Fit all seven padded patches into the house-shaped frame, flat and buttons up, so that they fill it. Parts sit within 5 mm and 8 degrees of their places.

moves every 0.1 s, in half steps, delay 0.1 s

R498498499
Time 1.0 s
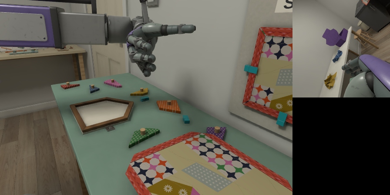C524 R509509335567493427430527433093t515490622i521603619m504605623r487605619l472601598e471507385

Rm500499500
Ri498500500m500485501r500493502l500498501
Ri496500500m500461494r500464501l501481507
Ri495500500m501443477r501442485l504457503
Rm502450466r503440464l509440482
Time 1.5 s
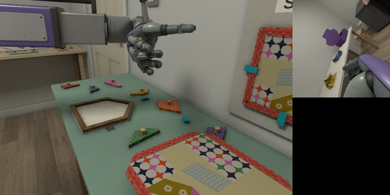C524 R509509335567493427430527433085t515490622i518603619m504576621r487581623l472589604e471507385

Rm502472471r504463462l509453467
Rr503485473
Rm501497494r501498490l502495488
Rm500499498r500499495l502499498
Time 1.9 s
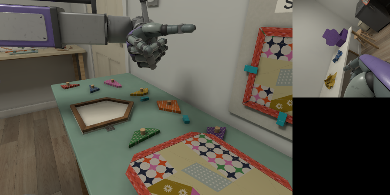C524 R509509335567493427430527433065t515490622i516603619m506537588r491532582l481534575e471507385

Rl501499498 B498497500
Rr500499497 B492490500
B483480500
Rl501500498 B475470500
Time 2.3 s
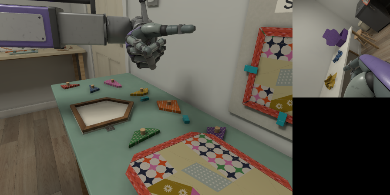C524 R509509333567493427430527433065t515490622i516603619m506537587r491531579l481532572e471507384

B468461500
B463454500
R500500497 B460450500
B458448500
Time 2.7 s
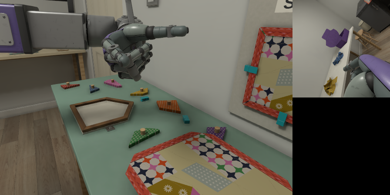C524 R501509312567493426430527434065t515490622i516603619m506537587r491531578l481532571e464507365

B458449500
B460451500
B464456500
B469462500
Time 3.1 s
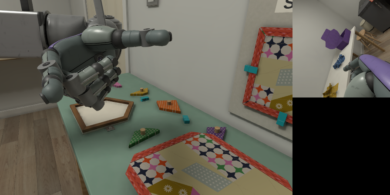C524 R491509287567493427430527434065t515490622i516603619m506537587r491531578l481532571e454507340

B476470500
B485481500
B493491500
hold
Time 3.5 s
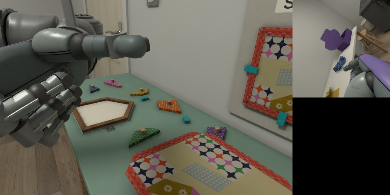C524 R486509273568493427430527433065t515490622i516603619m506537587r491531578l481532571e448507325

hold
hold
hold
R501500508500496500500t500502500i500499500
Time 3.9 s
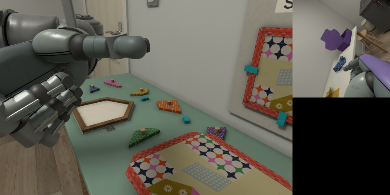C524 R486509274567493427430527433065t515490622i516603619m506537587r491531578l481532571e448507324

R503500522497490500500t500505500i499496501
R505502545494480501500t500508500i499493502
R509504563490470503500t500510500i500491503
R510506580489462504500t500511500
